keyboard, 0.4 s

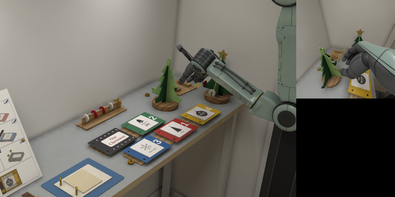R 190 706 1625, -44 79 43, 64 -6 77, 26, tips 19 33 149, 31 80 151, 8 76 148, -13 48 79. Camera 862, 2 44 90, 100 -5 0

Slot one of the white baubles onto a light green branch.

> z54 thumb 0 -37 -2 index -9 35 -4 middle 0 -18 -48
